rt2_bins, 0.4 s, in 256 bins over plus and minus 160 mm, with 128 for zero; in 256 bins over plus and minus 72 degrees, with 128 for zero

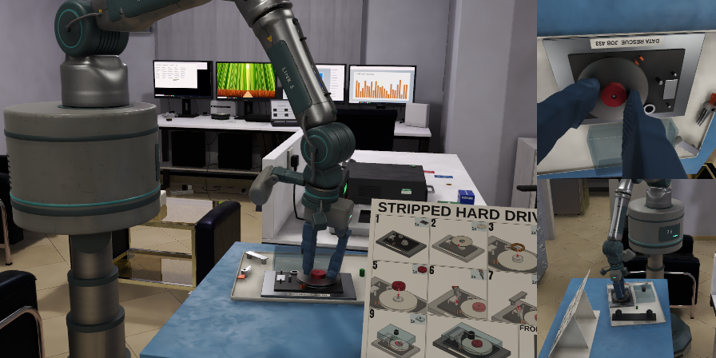R 403 -444 46, -3 17 -99, -76 64 13, 32. Base. Camera -5 -1391 450, 31 92 -22, 95 -32 1

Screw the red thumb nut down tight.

0 130 130 126 132 125 127 172 128 128 128
